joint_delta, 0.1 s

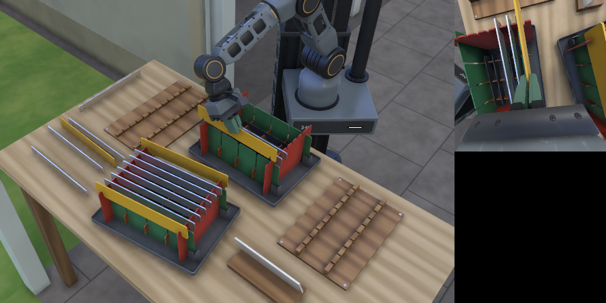R joints 51 23 91 29 75 -110, 416 -304 1002, 31 37 -88, 75 -66 -1, 3. Torso joints 429. Base. Camera 1446 -340 1952, -70 1 -71, 1 100 0

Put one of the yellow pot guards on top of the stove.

R501501505501494496497 B500500500
